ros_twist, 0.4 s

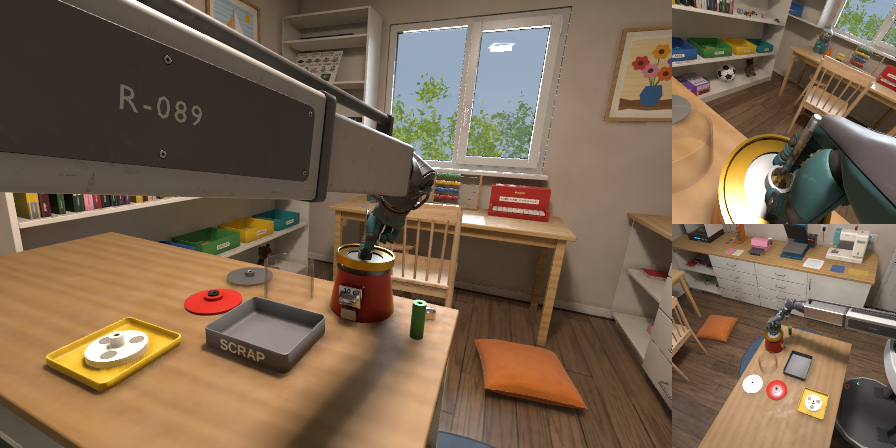R 812 -85 141, -4 32 -95, 99 13 0, 25, tips 15 27 122, 24 66 123, 5 68 123, -8 29 64, -17 31 56. Base. Camera 82 -237 380, 93 28 -24, 30 -95 4

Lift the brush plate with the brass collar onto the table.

twist: {linear: {x: 0.002, y: 0.000, z: 0.003}, angular: {x: 0.00, y: 0.00, z: 0.00}}
gripper: {position: 0.010}
thumb: {thumb_x: 0.000, thumb_y: 0.000, thumb_z: 0.000}
index: {index_x: 0.000, index_y: 0.000, index_z: 0.000}
middle: {middle_x: 0.000, middle_y: 0.000, middle_z: 0.000}
ring: {ring_x: 0.000, ring_y: 0.000, ring_z: 0.000}
little: {little_x: 0.000, little_y: 0.000, little_z: 0.000}
cmd_vel: {linear: {x: 0.000, y: 0.000}, angular: {z: 0.000}}
